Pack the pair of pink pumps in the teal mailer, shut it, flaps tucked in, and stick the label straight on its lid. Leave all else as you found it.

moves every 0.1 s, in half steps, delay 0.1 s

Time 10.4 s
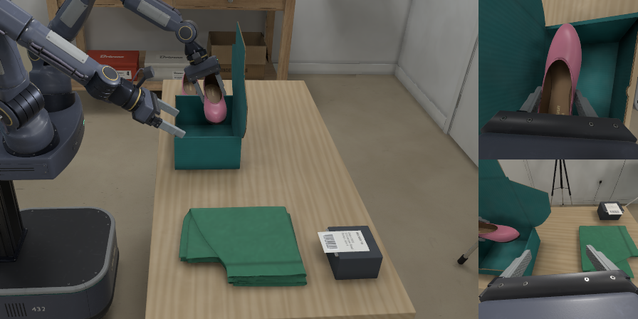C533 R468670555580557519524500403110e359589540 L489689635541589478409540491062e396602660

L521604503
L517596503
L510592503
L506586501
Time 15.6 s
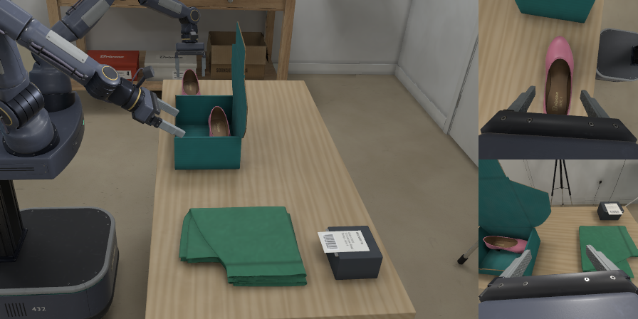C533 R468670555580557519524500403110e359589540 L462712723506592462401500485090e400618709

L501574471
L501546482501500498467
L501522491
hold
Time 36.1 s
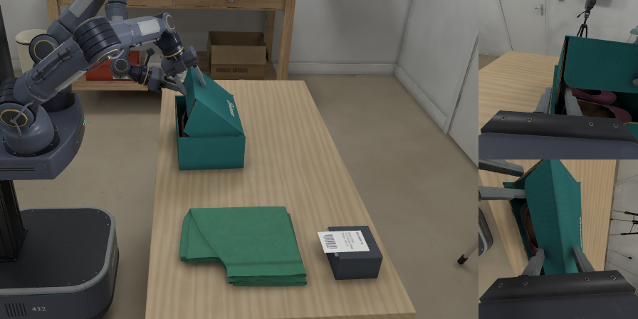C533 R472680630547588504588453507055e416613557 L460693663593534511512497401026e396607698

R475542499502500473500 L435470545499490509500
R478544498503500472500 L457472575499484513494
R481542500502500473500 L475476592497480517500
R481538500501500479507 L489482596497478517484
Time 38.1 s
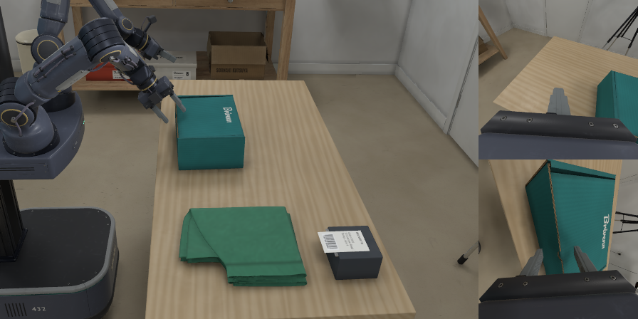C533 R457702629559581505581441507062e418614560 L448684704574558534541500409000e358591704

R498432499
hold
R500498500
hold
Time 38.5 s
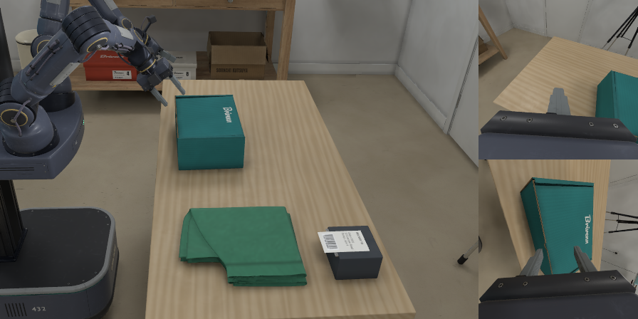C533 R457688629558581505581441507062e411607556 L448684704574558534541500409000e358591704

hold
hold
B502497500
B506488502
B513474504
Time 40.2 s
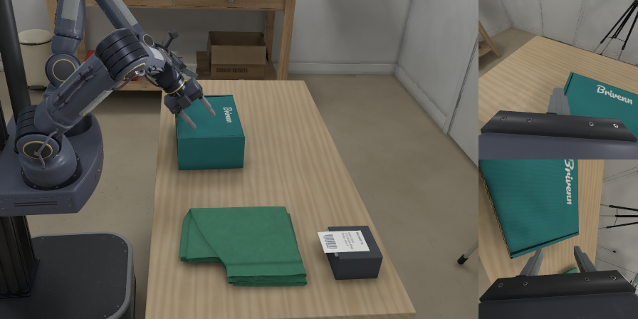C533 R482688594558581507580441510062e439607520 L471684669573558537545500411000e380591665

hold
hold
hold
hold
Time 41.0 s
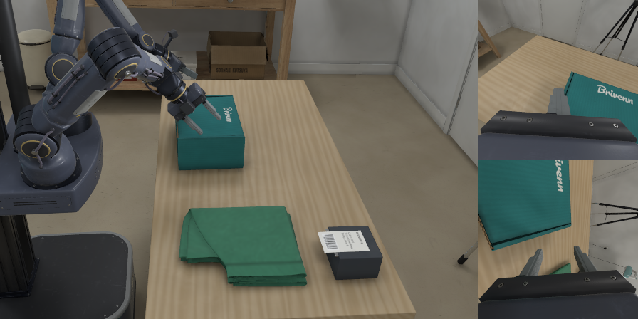C533 R489688584568573507573432508062e437606515 L471684669573558537545500411000e380591665

R560494405504502470500e480504441
R561494403504502470500
R557494406501500479500
R555498405
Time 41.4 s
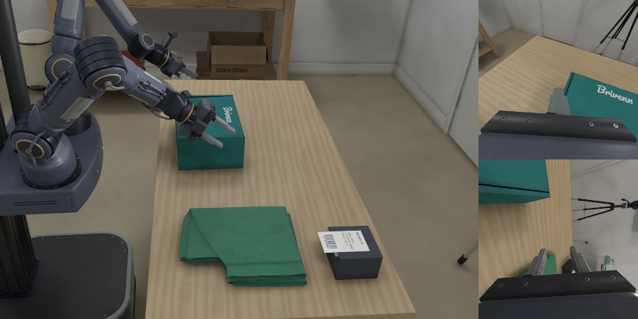C533 R503687564582557509557418505047e432606503 L471684669573558537545500411000e380591665

R554496406
R556496403
R555496405
R554496406
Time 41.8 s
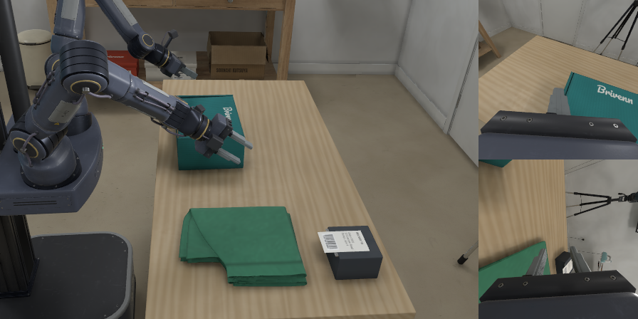C533 R515687544582556508556417506047e425606494 L471684669573558537545500411000e380591665

R555496405e489512472
R555496405
R556502403
R554508406
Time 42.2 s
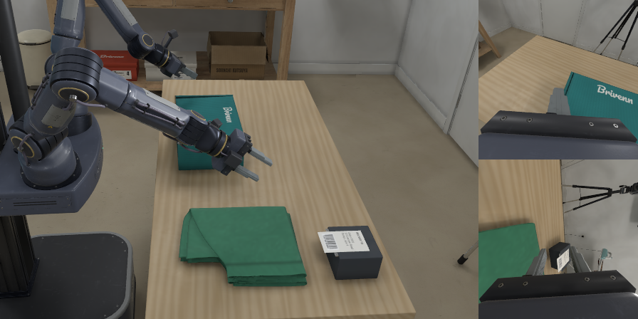C533 R527687524582556508556417506047e423608489 L471684669573558537545500411000e380591665

R553520408502500497500
R553528408501500494500
R552538414501500491500
R550544418500500488500
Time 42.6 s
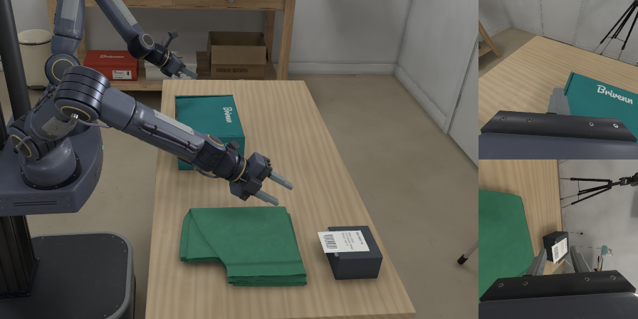C533 R539692505584554509554416506047e426615483 L471684669573558537545500411000e380591665

R548552417500502488500
R544550424502502489500
R528530454
R509510482500500496500
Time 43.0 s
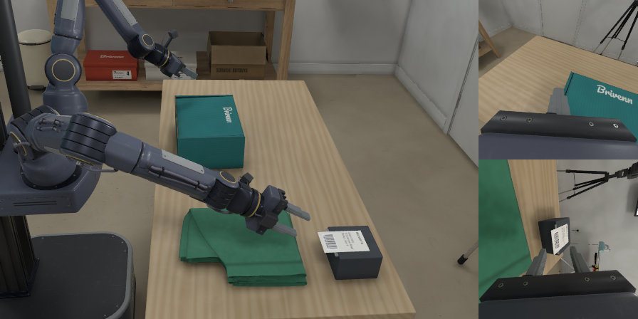C533 R549703488587548509548412504047e430635472 L471684668573558537545500411000e380591665

hold
hold
R525510506
R551524508
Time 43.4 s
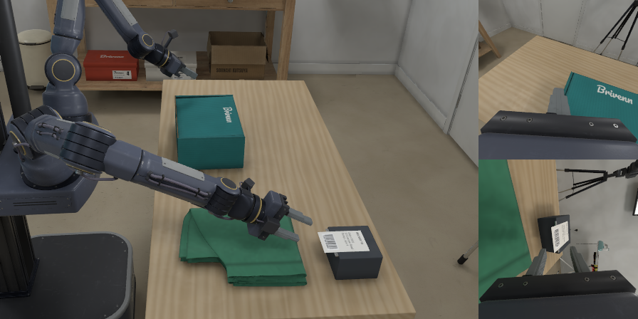C533 R550703487588547509547412505047e430638470 L471684668573558537545500411000e380591665

R559530510
R551524508
R536516506
R523508505500500500460
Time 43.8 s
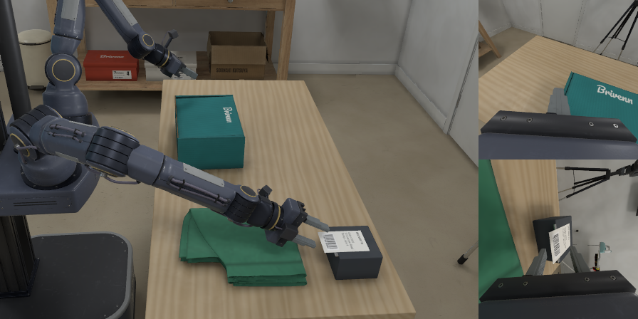C533 R562709489588547509547412505047e440645476 L471684668573558537545500411000e380591665

R511504502500500500460
R504500500500500500460
hold
R497498501500502500460
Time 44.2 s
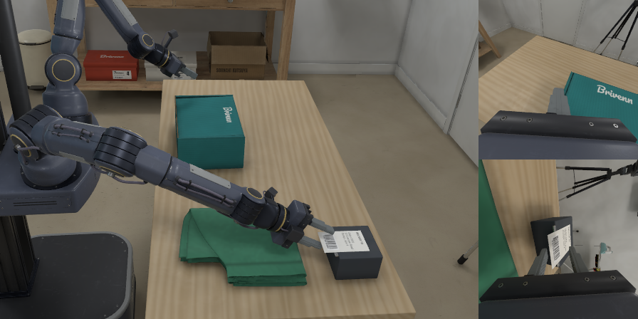C533 R565711489588547509547412505036e444646480 L471684668573558537545500411000e380591665

R500496500498502499471
R504496500
R504500500500500500500
hold
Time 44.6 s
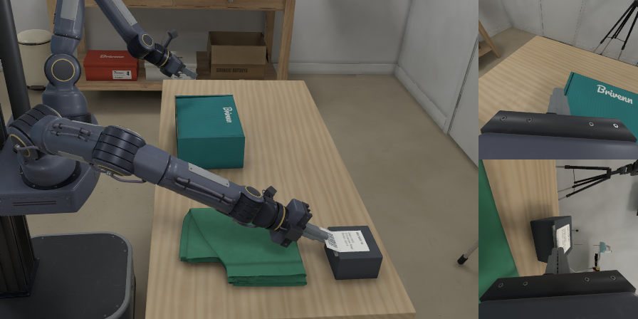C533 R564710489588547509547412505000e444646479 L471684669573558537545500411000e380591665

hold
R499484502
R493462500
R481434500
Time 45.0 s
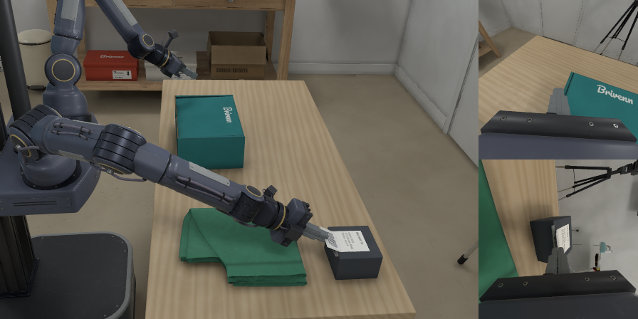C533 R564708489588547509547412505000e444645480 L471684669573558537545500411000e380591665

R469424498
R463418499
R463426508
R454442538499498502500
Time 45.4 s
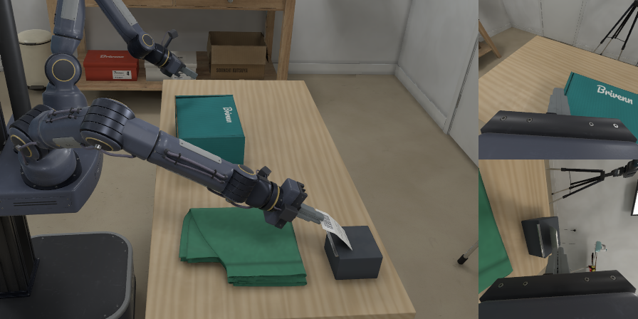C533 R558693489588547509547412505000e438631481 L471684669573558537545500411000e380591665

R446462570500498504500
R443474587500498504500
R440480595500498504500
R439484597500496504500
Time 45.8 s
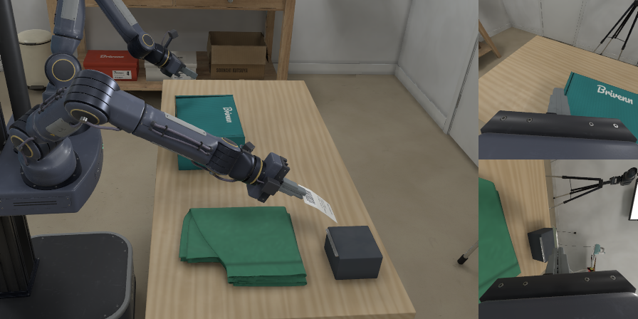C533 R547685503586549510549413506000e431618485 L471684669573558537545500411000e380591665

R439484597500496504500
R440486595499498506500e484460535
R442488596499498506500e486464538
R441488598500498504500e488468535
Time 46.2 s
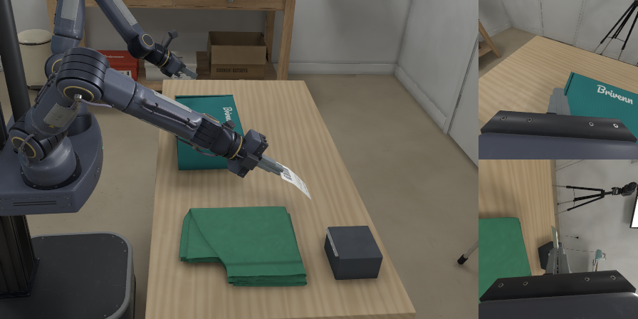C533 R535682524584553511552415507000e426608491 L471684669573558537545500411000e380591665

R441490593e490474532
R442490596e496480530
R441492598e501486529
R441492598
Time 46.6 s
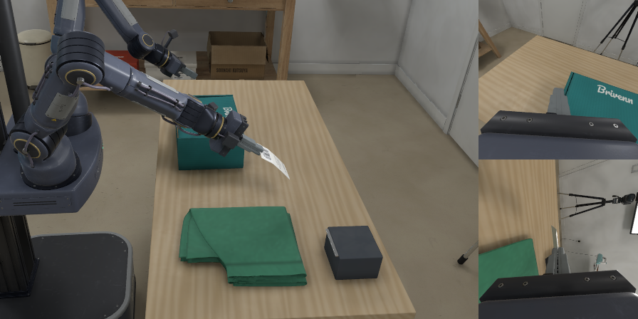C533 R522681544584554511553416507000e423603497 L471684669573558537545500411000e380591665

R441492593
R443494594
R442494596 L500500500500502500500
R441496598 L505504499501516503500
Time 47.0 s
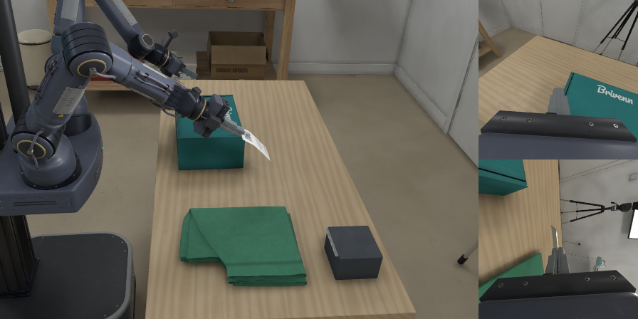C533 R510679564584554511553416507000e425600504 L471684669573558537545500411000e380591665

R440496595 L511510497500530507500
R439498597501498498500 L515512498499536509500
R443500594500500496500 L515514495499538509500
R444502597501500491500 L515514495500540507500
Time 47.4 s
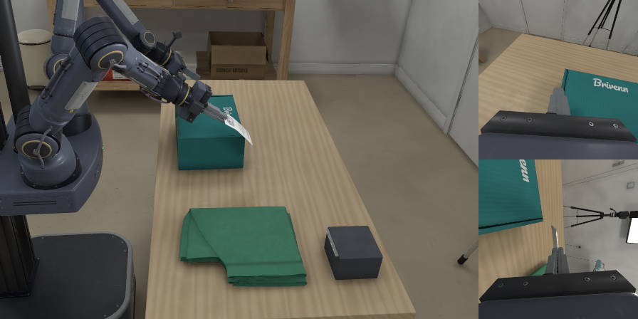C533 R497679584584553512552415507000e430600515 L474686668576561521526502403000e379591666

R444504597503500488500e541524583 L513514494499538506500
R443506594503500488500e537528590 L512512496499538506500
R443508594501500487500e528528601 L512512496499540506500
R443508594501500487500e518530609 L512512496500540504500
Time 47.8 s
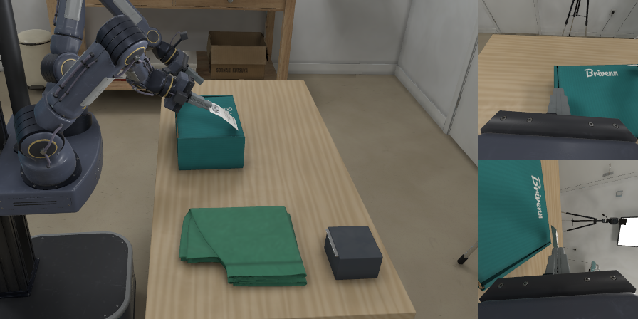C533 R485680604588546512545411506000e437605533 L477690667576565499497501400000e378594673

R443508594502500485500 L511512497499538502500
R443508594504500486500 L512510496499538502500
R446508586503498488500 L511508497499536502500
R464504555 L507504497500524500500
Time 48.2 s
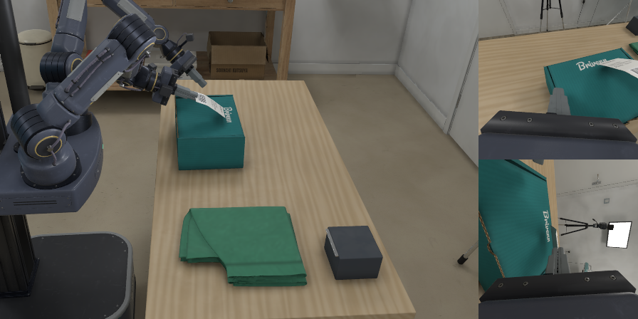C533 R473682625592536513536407505000e439611556 L479693667571567478470500405000e375605689

R487500518499500497500
L499498495500502500500
L499498497
hold
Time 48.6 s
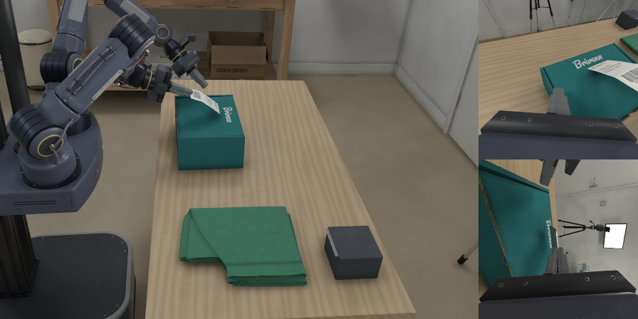C533 R470683629593534513534406505000e437613564 L480693667569567472462500407000e375610694

hold
hold
R499498497
R500498496
hold
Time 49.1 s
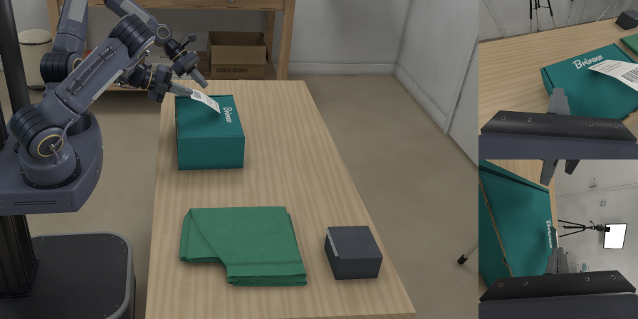C533 R471682629593535513534406505000e437613564 L480693667569567472463500407000e375611694

hold
hold
R498514499 L499520497
R498528499 L499540497
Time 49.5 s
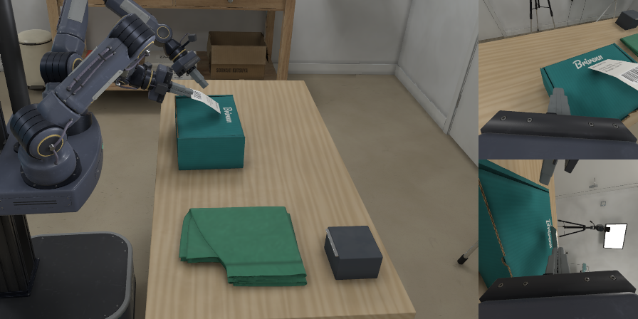C533 R471683629593534513534406505000e437613564 L480693667569567472463500407000e375611694

R497534498 L499542497
R493530496 L498526499
R486526496 L497510498
R486526496 L497506498500500500500
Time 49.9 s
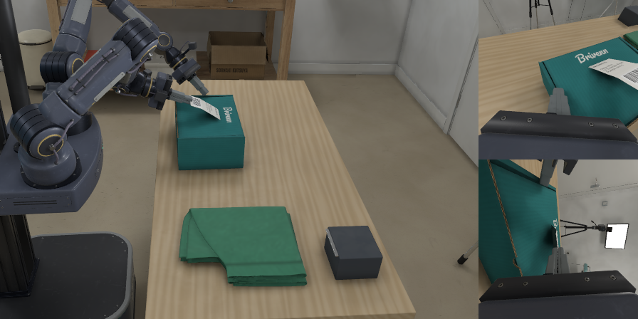C533 R470689629593534513534406505000e439617567 L480700667569567472463500407000e378615697

R486530496
R489530496
R490528497
R494524499501500498514
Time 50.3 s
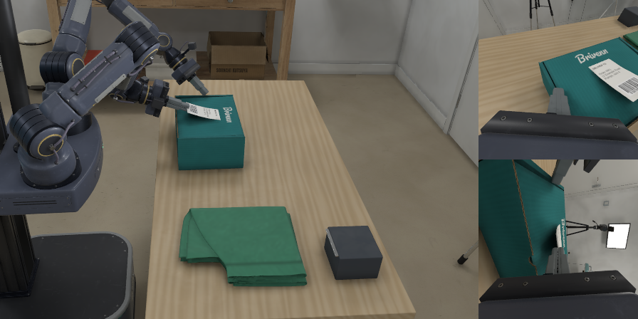C533 R467696628593534513534406505000e439620571 L480700667570566472463500407000e378615697

hold
R497500498
R497494498
R497494498
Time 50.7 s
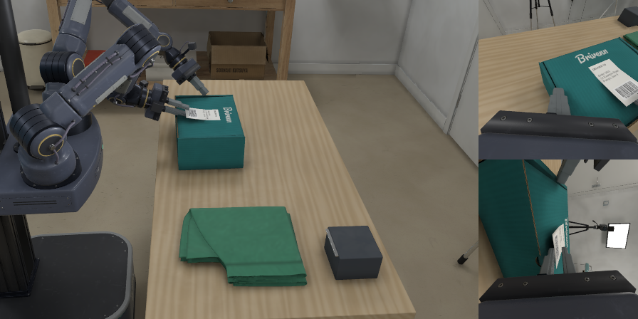C533 R467698628593534513533406505014e439623573 L481700667570566472463500407000e378615697

R498494499
R497494498
R486494496
R471496494e497502505
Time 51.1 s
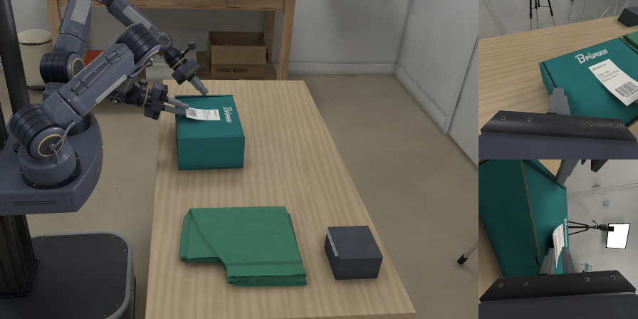C533 R466697628593534513534406505014e439622573 L481700667570566472463500407000e378615697

R457496493
R451496492
R466496494
hold
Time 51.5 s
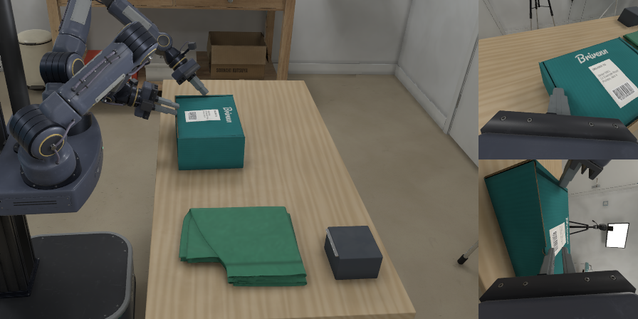C533 R458697627593534513533406505014e437622575 L480700667570566472463500407000e378615697

hold
hold
hold
R524476503499500506486
R550460507498500511500
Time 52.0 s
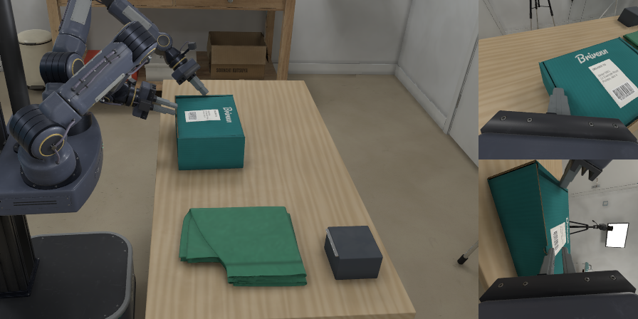C533 R458697627593534513534406505014e437622575 L480700667570566472463500407000e378615697

R575472508500500516500
R587494510499500521500
R596504511497500524500
R591510513497498521500
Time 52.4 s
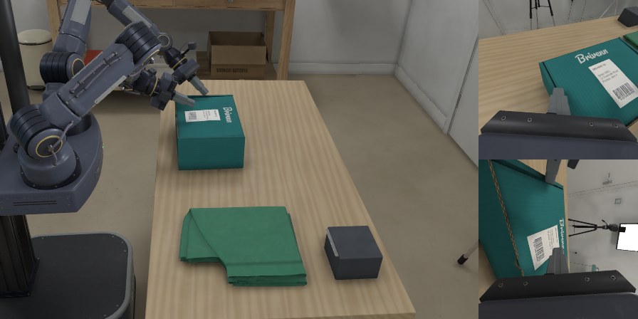C533 R474692630588546512546411506000e441618564 L481700667570566472463500407000e378615697

R584520511499498518500e533528473
R572532508499500513500 L497504498
R542536504499500509500
R512534500
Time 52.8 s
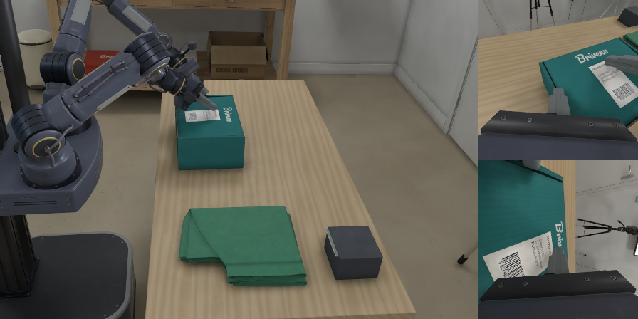C533 R491697632581557511556418508000e447623559 L481700667570566472463500407000e378615697

R480520495
R462508493
R450504493
R450504493
